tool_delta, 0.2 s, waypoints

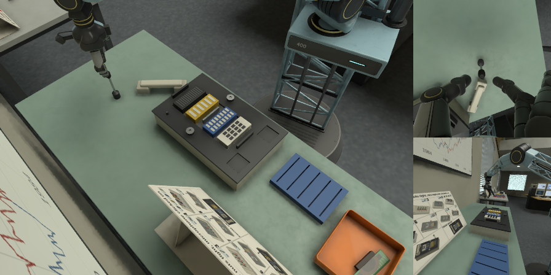R -390 724 794, -2 100 4, -26 -4 96, 47, tips 0 -36 176, 30 125 156, 0 34 178, -30 125 157. Base. Camera 899, -2 84 55, 100 3 0

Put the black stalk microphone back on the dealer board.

R499500510500500500492t500504500i500500500m500495500r500500500 B500500500
